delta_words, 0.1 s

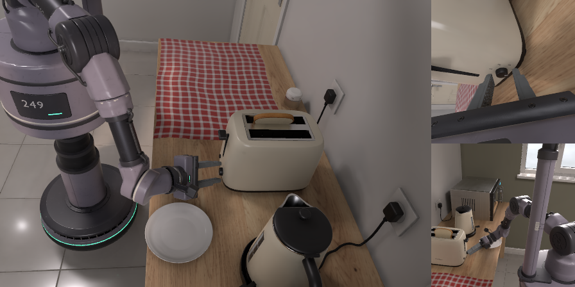R 86 725 606, 71 42 56, 7 75 -66, 38. Camera 764, 8 71 70, 99 -12 0

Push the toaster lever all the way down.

R left 8 up 6 near 7 tipnear 3 tipright 1
